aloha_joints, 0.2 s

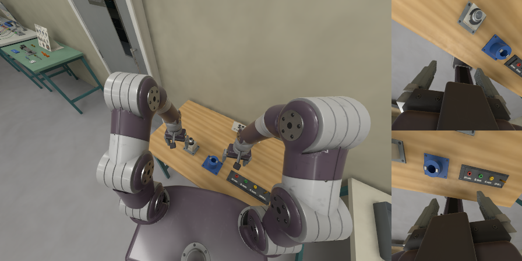R joints -14 10 20 127 0 24 14, 331 -122 251, 0 0 -100, 0 -100 0, 94. L joints -1 13 21 119 0 28 1, 372 186 251, 0 0 -100, 0 -100 0, 94. Torso joints 859. Base. Camera 19 14 878, 59 12 -80, 19 -98 0
[-0.009, 0.222, 0.369, 2.069, -0.001, 0.482, 0.010, 1.00, -0.246, 0.166, 0.353, 2.210, 0.001, 0.413, 0.246, 1.00, 0.859, 0.000, 0.000, 0.000]

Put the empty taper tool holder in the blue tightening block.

[-0.009, 0.207, 0.373, 2.085, 0.000, 0.474, 0.009, 1.00, -0.251, 0.152, 0.356, 2.226, -0.002, 0.405, 0.253, 1.00, 0.859, 0.031, -0.002, -0.037]
